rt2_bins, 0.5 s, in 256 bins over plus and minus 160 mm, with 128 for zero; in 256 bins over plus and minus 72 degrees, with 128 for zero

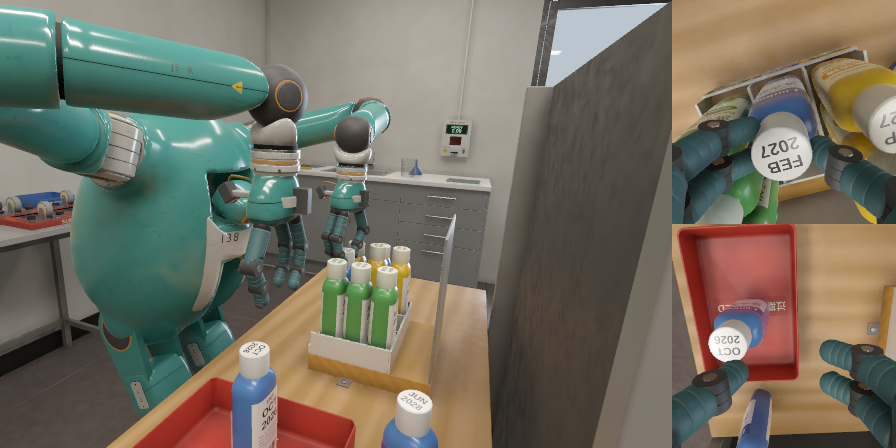R 390 -291 243, 0 0 -100, 1 100 0, 46, tips 0 -32 145, 12 31 147, -12 31 146. L 398 -2 205, 0 -1 -100, 37 93 -1, 29, tips 0 24 145, 12 -23 146, -12 -22 147. Base. Camera 610 -700 441, -31 92 -23, 94 33 5

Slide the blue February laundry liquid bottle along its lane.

0 128 128 128 128 128 128 162 128 128 128 128 128 128 128 128 128 138 141 163 128 128 128 164 128 135 128 128 121 128 128 120 128 128 128 128
